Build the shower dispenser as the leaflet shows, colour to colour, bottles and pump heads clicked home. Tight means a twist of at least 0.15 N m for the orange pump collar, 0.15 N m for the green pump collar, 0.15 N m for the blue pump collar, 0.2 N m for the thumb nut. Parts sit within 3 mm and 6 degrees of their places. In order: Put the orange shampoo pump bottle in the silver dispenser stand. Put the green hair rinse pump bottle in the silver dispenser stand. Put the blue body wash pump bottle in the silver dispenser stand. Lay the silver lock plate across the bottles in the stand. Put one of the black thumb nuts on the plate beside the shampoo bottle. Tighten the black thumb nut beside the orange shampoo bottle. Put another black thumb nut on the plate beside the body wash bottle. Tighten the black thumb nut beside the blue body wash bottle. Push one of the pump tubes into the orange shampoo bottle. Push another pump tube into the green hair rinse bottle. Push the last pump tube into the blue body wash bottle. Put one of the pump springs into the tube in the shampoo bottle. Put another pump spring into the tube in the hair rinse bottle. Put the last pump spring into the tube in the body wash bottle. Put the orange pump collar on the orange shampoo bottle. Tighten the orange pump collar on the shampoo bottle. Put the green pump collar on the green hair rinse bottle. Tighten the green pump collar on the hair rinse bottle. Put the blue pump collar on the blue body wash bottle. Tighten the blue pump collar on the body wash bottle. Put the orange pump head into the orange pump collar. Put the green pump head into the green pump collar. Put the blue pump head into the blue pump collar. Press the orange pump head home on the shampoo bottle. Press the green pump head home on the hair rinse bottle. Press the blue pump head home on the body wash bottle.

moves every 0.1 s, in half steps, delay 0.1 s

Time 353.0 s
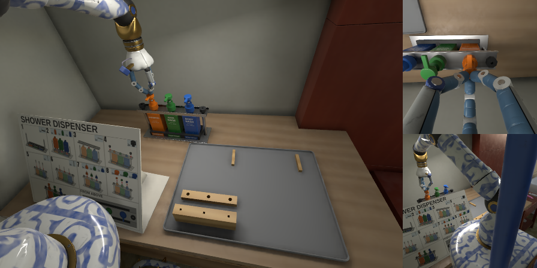C542 R443582403500600500427499569003t500490647i508504647m492505647e420496329

R501520497
R501528497
R501534497i500501500
hold
R500534500i500500501
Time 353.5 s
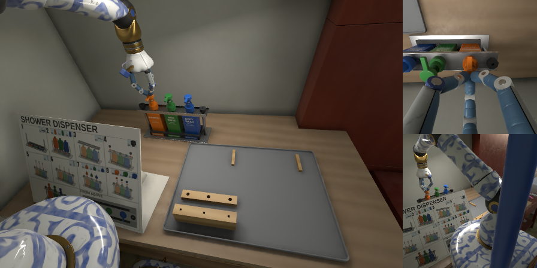C542 R443583403500600502427499569003t500491646i508505646m492505646e420496329

R500534500t500501499i498499499m502498499
Rt500505497i493496496m507495496
R500532500t500509495i488493493m512492493
R500520500t500513493i484490489m516490489
R498506501t500518489i478487483m522487483
R498494501t500519489i477487482m523486482
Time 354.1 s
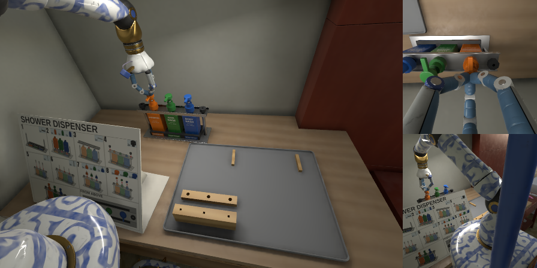C542 R443583403500600501427500569000t500493644i506503644m494504644e420497329

R502484499
R519482495t500517489i478487483m522487483
R543490490t500516490i480488485m520488485
R570496487t500514492i482489487m518489487
R580496485t500513492i483490488m517490488
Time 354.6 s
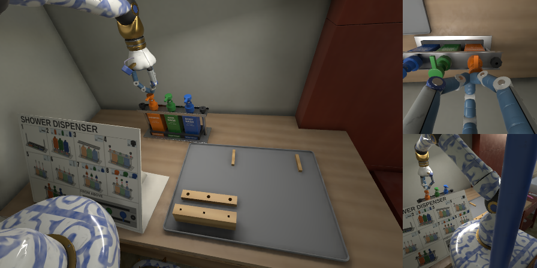C542 R447581402500600500427500569000t500494644i506503644m495503644e422495328

R567498486t500512493i484491489m515491489
R543502490t500511494i486492491m514492491
R519504495t500508496i489494494m510494494
R506502500t500501499i498499499m502498499
R500500500t500499500i500499500m500499500
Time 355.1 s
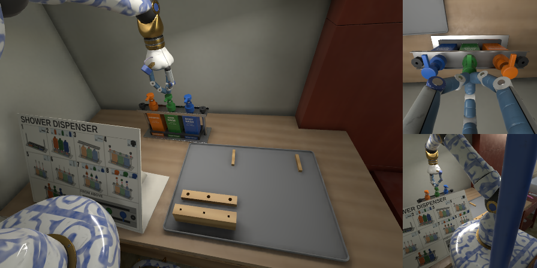C542 R461581399500600500427500569000t500493645i506503644m495504644e429496328

Rt500497502i503501502m496501502
Rt500498501
Rm498501501
R500504500
R500510500
hold
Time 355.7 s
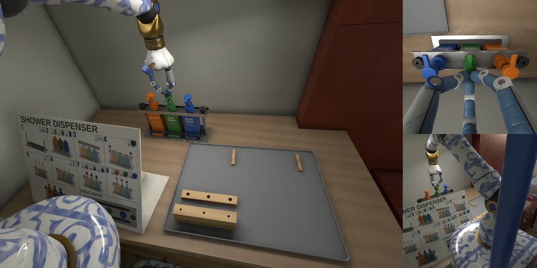C542 R461581399500600500427500569004t500490646i509504647m491505647e429496328

Rt500501500i499500500m501500500
hold
R500504500
R500516500
R499524498501500502500
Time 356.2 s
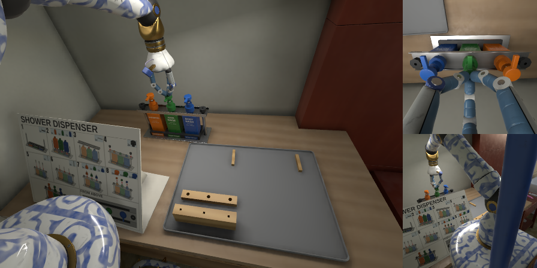C542 R461582399500600500427500569003t500491646i508504647m492504647e429496328

R501530497
R501534497
Ri500500501
hold
Rt500503499i496498498m504498498
Rt500506497i492495495m509495495
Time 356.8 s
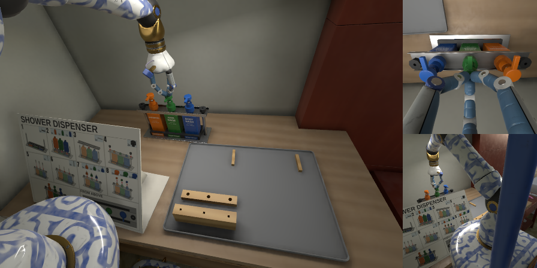C542 R461583399500600502427499569003t500491646i508505646m491505646e430496328

R500528500t500508495i488493493m512493493
R499514503t500509495i487492492m513492492
R497500503t500513493i483489488m517489488
R498488501t500515492i481488486m519489486
R507482497m519489487
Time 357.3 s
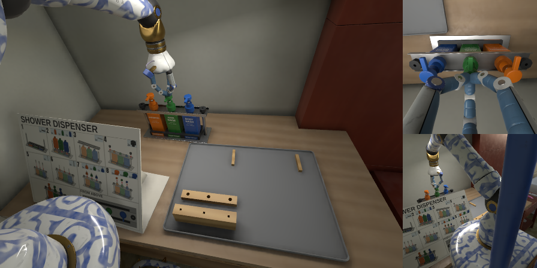C542 R462583399500600501427499569000t500493644i505504644m494503644e430496328

R530486493t500513492i483490488m517490488
R554494491t500511493i485491489m515491489
R575496485t500510494i486492491m514492491
R577498484t500509495i488493492m512493492
R559502487t500508496i488493493m511494493
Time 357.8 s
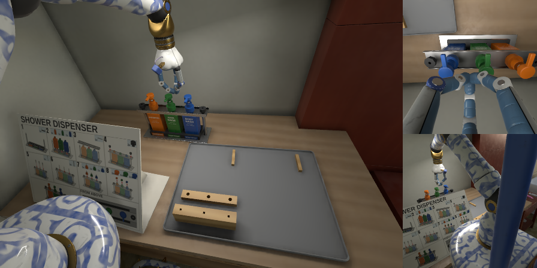C542 R471580397499600500427499569000t500494645i505503644m494503644e435496327

R534504494i489493493
Rt500502499i496497498m504498498
Rt500497501i503501502m497502502
Rt500497501i503501502
Rt500498501
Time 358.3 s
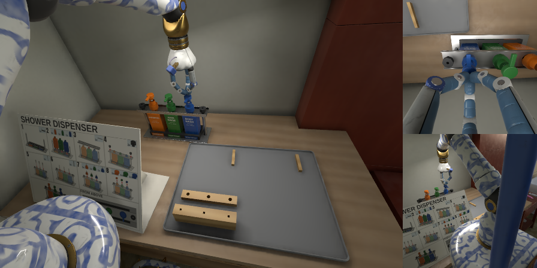C542 R480581395499600501427499569000t500492646i507504645m493504645e440498327

R502504499
R501510497
R501516497t500501500
R499520498
R501522497
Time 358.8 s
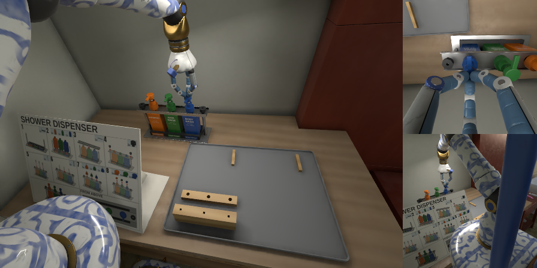C542 R480582395500600501427499569004t500490646i508505647m491505646e440498328

R502530499m501500500
R500534500
R500534500t500502499i498498499m502498499
Rt500505498i493496497m507496497
R500534500t500509495i488493493m511493493
